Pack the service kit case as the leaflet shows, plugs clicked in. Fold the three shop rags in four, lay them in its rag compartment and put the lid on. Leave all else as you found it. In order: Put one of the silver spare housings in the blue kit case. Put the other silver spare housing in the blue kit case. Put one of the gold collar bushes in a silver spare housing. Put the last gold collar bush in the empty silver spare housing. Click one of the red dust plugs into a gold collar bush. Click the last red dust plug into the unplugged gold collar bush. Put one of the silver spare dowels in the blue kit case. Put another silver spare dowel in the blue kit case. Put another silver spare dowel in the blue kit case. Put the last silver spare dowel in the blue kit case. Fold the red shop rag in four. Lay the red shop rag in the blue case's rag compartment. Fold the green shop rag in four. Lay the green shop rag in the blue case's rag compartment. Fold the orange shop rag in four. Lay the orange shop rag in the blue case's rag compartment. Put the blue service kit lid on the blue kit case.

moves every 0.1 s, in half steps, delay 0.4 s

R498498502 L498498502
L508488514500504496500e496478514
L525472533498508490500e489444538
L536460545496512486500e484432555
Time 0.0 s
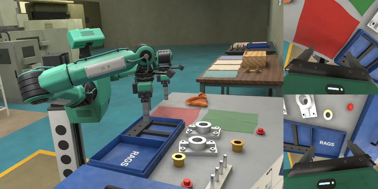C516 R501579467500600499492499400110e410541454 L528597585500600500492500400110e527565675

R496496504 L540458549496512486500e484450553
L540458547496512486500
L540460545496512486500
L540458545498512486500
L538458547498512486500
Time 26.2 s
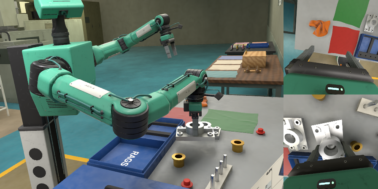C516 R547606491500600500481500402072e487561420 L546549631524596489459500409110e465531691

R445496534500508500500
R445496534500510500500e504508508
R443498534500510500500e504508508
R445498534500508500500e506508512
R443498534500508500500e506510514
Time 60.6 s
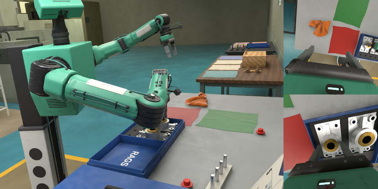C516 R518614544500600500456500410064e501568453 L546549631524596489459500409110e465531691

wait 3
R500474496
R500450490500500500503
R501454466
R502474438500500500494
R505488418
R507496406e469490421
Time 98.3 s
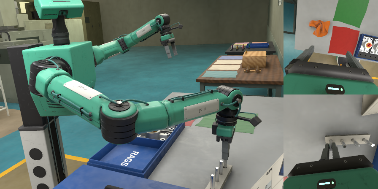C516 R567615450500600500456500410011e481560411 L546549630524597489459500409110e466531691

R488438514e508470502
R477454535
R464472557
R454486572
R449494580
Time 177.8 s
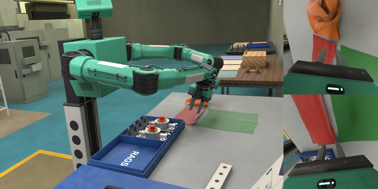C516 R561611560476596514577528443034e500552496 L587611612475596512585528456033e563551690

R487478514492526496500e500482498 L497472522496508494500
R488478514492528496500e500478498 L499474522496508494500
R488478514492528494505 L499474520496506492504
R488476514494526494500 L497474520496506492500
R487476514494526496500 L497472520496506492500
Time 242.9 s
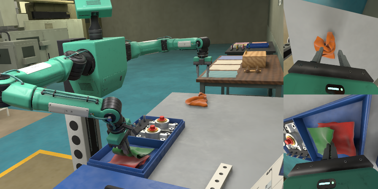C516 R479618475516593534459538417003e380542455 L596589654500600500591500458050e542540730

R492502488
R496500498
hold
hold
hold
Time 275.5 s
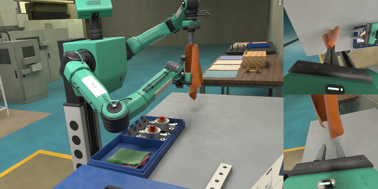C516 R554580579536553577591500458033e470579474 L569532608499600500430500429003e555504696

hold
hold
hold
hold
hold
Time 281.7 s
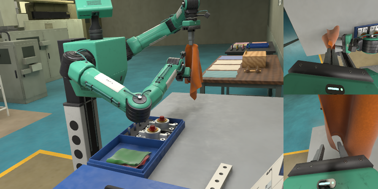C516 R558580613535553577591500458045e491579496 L569532608499600500430499429003e555504696

hold
hold
hold
hold
hold
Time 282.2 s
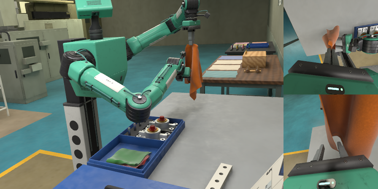C516 R558580613535553577591500458045e491579496 L569532608499600500430499429003e555504696

hold
hold
hold
hold
hold
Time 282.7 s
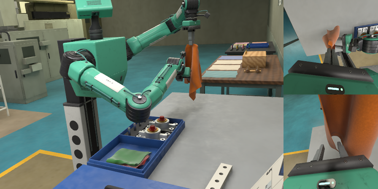C516 R558580613535553577591500458045e491579496 L569532608499600500430499429003e555504696

hold
hold
hold
hold
hold
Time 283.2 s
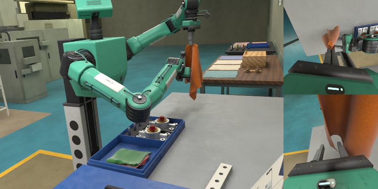C516 R558580613535553577591500458045e491579496 L569532608499600500430499429003e555504696

hold
hold
hold
hold
hold
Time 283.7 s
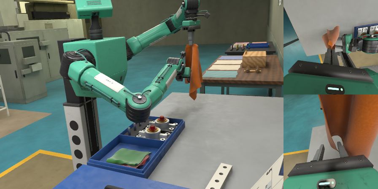C516 R558580613535553577591500458045e491579496 L569532608499600500430499429003e555504696

hold
hold
hold
hold
hold
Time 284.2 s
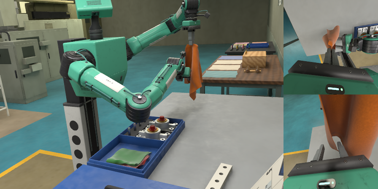C516 R558580613535553577591500458045e491579496 L569532608499600500430499429003e555504696

hold
hold
hold
hold
hold
hold
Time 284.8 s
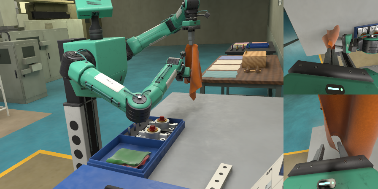C516 R558580613535553577591500458045e491579496 L569532608499600500430499429003e555504696

hold
hold
R500498504
R502500508
R502502510
R502502508
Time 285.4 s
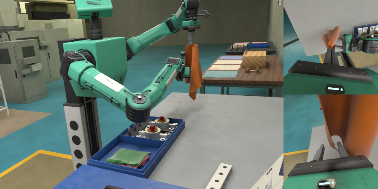C516 R558580613535553577591500458045e491579496 L569532608499600500430499429003e555504696

R504500508
R504500508
R500500506
hold
hold
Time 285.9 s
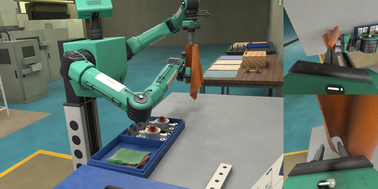C516 R560581615535553577591500458045e492580498 L569532608499600500430499429003e555504696

hold
hold
hold
hold
hold
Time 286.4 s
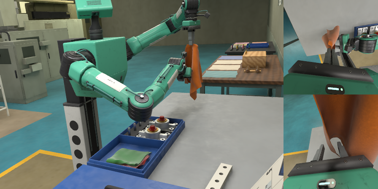C516 R560581616535553577591500458045e493580499 L569532608499600500430499429003e555504696

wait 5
R498498498500500500491
hold
hold
hold
R498498498500500498491
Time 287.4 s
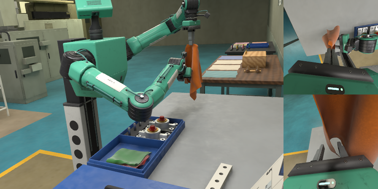C516 R560581616535553577591500458043e493580499 L569532608499600500430499429003e555504696

hold
hold
R496498498500500500491
hold
R498498498
hold
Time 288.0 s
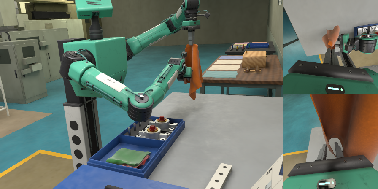C516 R561581616536553577591500458027e493580499 L569532608499600500430499429003e555504696

hold
R498498500500500500491
hold
R496498498
hold
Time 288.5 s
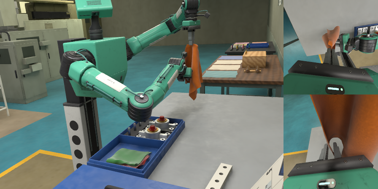C516 R561581616536553577591500458018e493580499 L569532608499600500430499429003e555504696

hold
R498498498500500500495
hold
hold
hold
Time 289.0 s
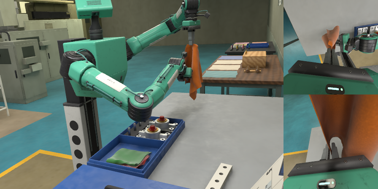C516 R561581616535553577591500458008e493580499 L569532608499600500430499429003e555504696

hold
hold
hold
hold
hold
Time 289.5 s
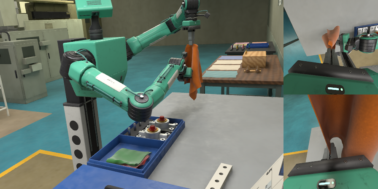C516 R561581616535553577591500458002e493580499 L569532608499600500430499429003e555504696

hold
hold
R498498498
R496498492498500502500 L496496500500494498500
R493500484494500502500 L498496502500488498500
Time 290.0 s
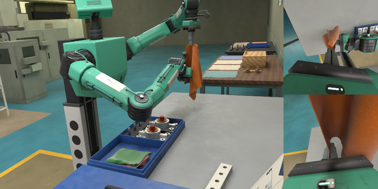C516 R561581616535553577591500458002e493580499 L569532608499600500430499429003e555504696

R493500480492500502500 L498498502500484500500
R493498480490500504500 L498500500500482500500
R491498478490500504500 L498500502500480500500
R491498476490500504500 L498498502500480500500
R491498474488500506500 L498498502500478500500
R491496472488500506500e504470488 L498498502500476500500
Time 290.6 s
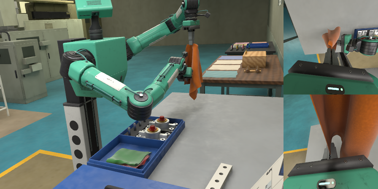C516 R560581612534557574591500458002e493578497 L569532609500600500437500423003e555504697

R491496472488500506500 L498500502500476500500
R489496470486498506500 L498500502500476500500
R489496468486498506500 L498500502500474500500e496492502
R491492468486500506500 L498500504500472500500
R489492468484500507500 L496502504502472500500
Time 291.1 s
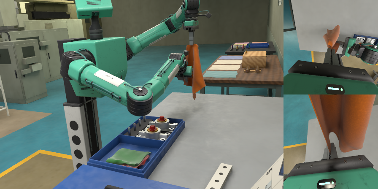C516 R559581606531567568591500458002e493572494 L570532610500600500454500411003e554503698

R489492468484500507500 L498504504502472500500
R489490468484500507500 L498504502500470498500
R489488468484500507500 L498504502498470498500
R489488468484500507500 L498504502498470500500
R489488468484500509500 L498506504498468502500
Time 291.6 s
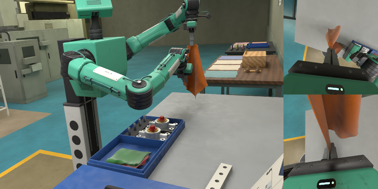C516 R557580597526577558591500458002e494564490 L570533611499600500479500402003e553502699

R489486468484500509500 L498508504496468504500
R491486468484500509500 L500508504494468504500e494500510
R491484470482498509500 L500508504494468504500
R489484470482498507500 L498508504494468504500
R489482472484500507500 L498510504492470504500
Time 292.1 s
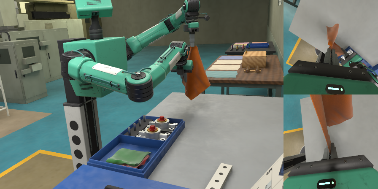C516 R555578589521587545591500458002e494556488 L571535612499600498509498400003e552502701

R491482472484500509500 L498512504492468506500
R491482474482500509500 L498512504492468508500
R491482474482500507500 L500512504492468508500
R491482478484500507500e508466508 L500512504492468508500
R491480478484500509500e508464512 L498514504492470510500
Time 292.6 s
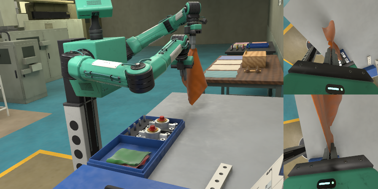C516 R553574581514594531591500458002e496547488 L571538613496599491538493408003e551504706

R493480480484500509500 L498514504492470510500
R493482482484500507500 L498514504492470510500
R493482482484500507500 L500516504494470510500
R493482484484500507500 L500516504494472510500e494510514
R494482486484498507500e509466516 L500516504494474510500e492508514
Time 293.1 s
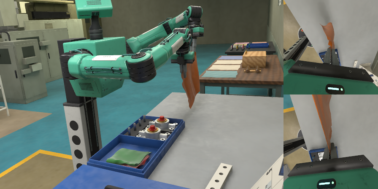C516 R552569574507599515591500458002e497538490 L572543614491598481565492424003e549508711

R496482488486500506500e504462514 L498516506496474510500
R496482490486500506500e505462516 L498516504498474510500
R496482490486500506500e503460516 L498516504498476508500
R496484492488500506500e505462520 L498516504498486506500
R498484494488500504500e505464522 L500516504496494504500
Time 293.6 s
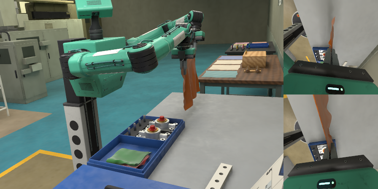C516 R551564571500600500591500458002e499529494 L573548615487595472584495445003e547512716

R498486496488500504500e503466520 L500516504
R498488496490500504500e503468520 L498516504498502500500
R496488496490500504500e503470520 L498514504498502500500
R496488498492500504500e503474520 L500514502
R498490500492500504500e503474522 L498514502
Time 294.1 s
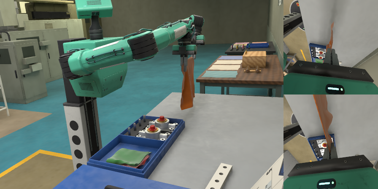C516 R551561569494599488591500458002e500518499 L573553616485593467591500459003e546515720

R498492498492500502500e501476518 L498512504500500500495
Re500486510
R496496498
L498498500502502498500
hold
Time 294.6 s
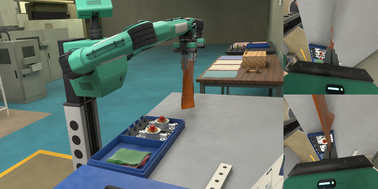C516 R551558569490597479591500458002e501510505 L573557617484593466591500458003e546517721

hold
hold
hold
hold
hold
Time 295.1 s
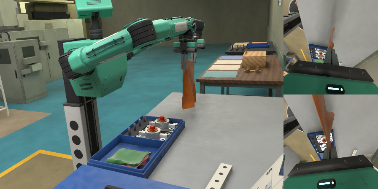C516 R551558569490597478591500458002e501507506 L573558617484592466591500458002e546518722

hold
hold
hold
hold
hold
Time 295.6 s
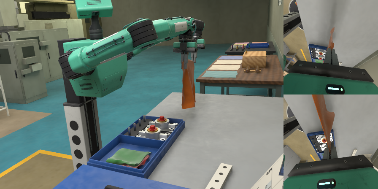C516 R551558569490597478591500458002e501507506 L573558617484592465591500458002e546518722

hold
hold
hold
hold
hold
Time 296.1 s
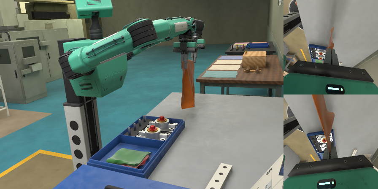C516 R551558569490597478591500458002e501507506 L573558617484592465591500458002e546518722

hold
R496506496494500502500e504496512 L498502500498500500500
R496512496488500504500e507490524 L498506502494500502500
R496514496486500506500e507486528 L498506504492502502500
R496514496486500506500e507486528 L498506504492502502500
R494516496486500506500e507488530 L498506500492500502500
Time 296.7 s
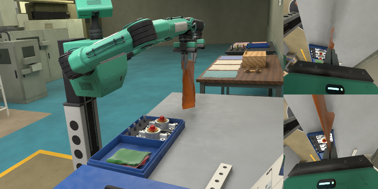C516 R551558569490597478591500458002e501507506 L573558617484592465591500458002e546518722

R494516494486498506500e507490530 L498506500492500504500
R496516494486498506500e509490534 L498506502492502504500
R496514496486500504500e509492532 L498506502492502502500
R496508498492500502500e505496520
hold
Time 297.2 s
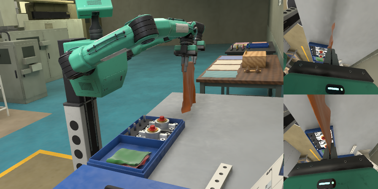C516 R551561568484593467591500458002e502503513 L573560618482590460591500458002e544521724

R496500496500500500500
hold
hold
R496500498
hold
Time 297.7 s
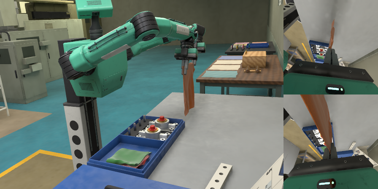C516 R551565568481588457591500458002e503501519 L574562618479586454591500458002e543523726

hold
hold
hold
hold
hold
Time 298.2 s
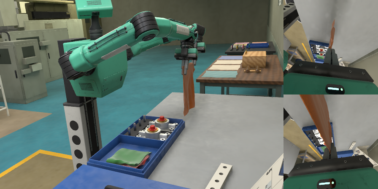C516 R551565567481588457591500458002e503501519 L573561618479586454591500458002e543523726

hold
hold
hold
hold
hold
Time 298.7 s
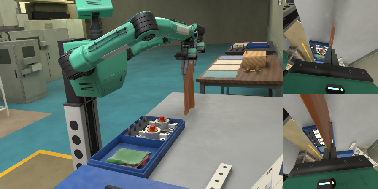C516 R551565567481588457591500458002e503501519 L573561618479586454591500458002e543523726

hold
hold
hold
R502516496502502502500e504502508 L504514498502502502500
R508532494502504506500e507502516 L510530496502504504500
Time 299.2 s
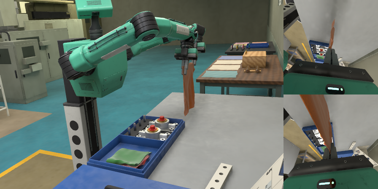C516 R551565567481588457591500458002e503501519 L573561618479586454591500458002e543523726

R512538490502502506500e510514514 L512534494502504504500
R514538490502502504500e512526506 L516534493504504504500
R516534487502504504500e514532506 L518530489504504504500
R519532485502504504500e514532508 L522528487502504504500
R523532485504502504500 L526528487502504504500
R525530485504502504500 L528530489502504504500
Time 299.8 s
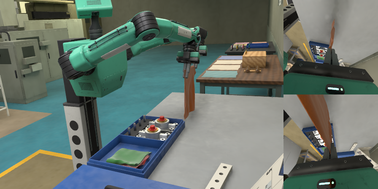C516 R553570566477588459590503457002e504501521 L575567617476586455590503457002e545524724

R527530483502502504500 L528528487502504502500
R527530483500502504500 L528528487504504502500
R525530483502502504500 L528526487504504502500
R525530483502502504500 L528528487502504504500
R525532483502502504500 L528528487502504504500
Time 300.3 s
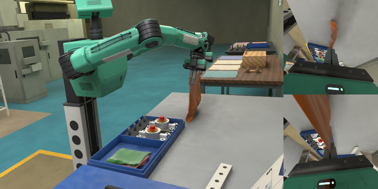C516 R559579563472588462588509454002e508509522 L582575614470586458589509454002e551526717

R525532483502502504500 L530528487
R525530483502502502500e513534526 L530526487502502502500
R523530485e513532528 L526526489
R523528483e511532526 L526526489
R523528483 L526526489
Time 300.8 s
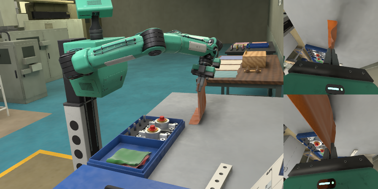C516 R568587560467587464587513452002e511518526 L590584610465585461587513452002e556528708

R525528483498498496500 L528526487500500496500
R525528483 L528526487500500494500
R523528483498498496500 L526524489
R523528483 L526524489500498496500
R523528483498498496500 L526526489500498496500e509510472
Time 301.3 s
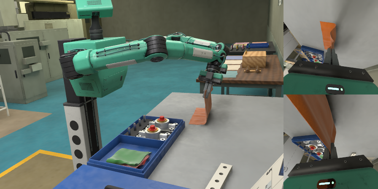C516 R576595556465587465586515452002e514526532 L599591606464585461586515452002e560532700

R521528483498498496500 L528526489500500496500
R521528483498498496500 L528524487500500496500
R521528483498498496500 L524522489500498496500
R512518488 L516512493
L504502500
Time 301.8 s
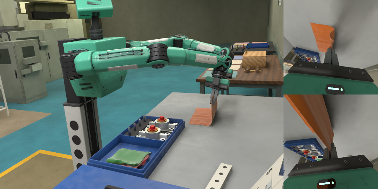C516 R584602552468588463587512453002e515534539 L606599603467586460587512453002e563535694

L496498502500502498500
hold
L498498500
hold
hold
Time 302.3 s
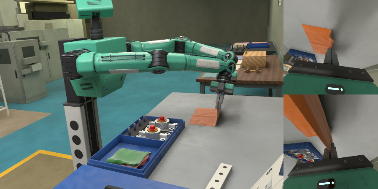C516 R589607550471588462588510454002e516542546 L612604600469586459588510454002e564538689

hold
R484500501496496492500 L484498509498496492500
R474500505493492484500 L471498515493492484500
R470498507493490482500 L463496515493490480500
R470500507491490482500 L463496515493490482500
